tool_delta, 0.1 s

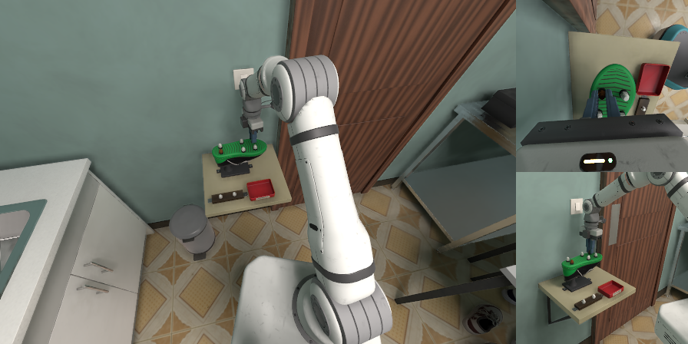R -21 591 637, 1 100 -1, 37 -1 -93, 13. Camera 749, 0 79 61, 100 0 0

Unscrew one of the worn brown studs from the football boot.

R500501499500500444494
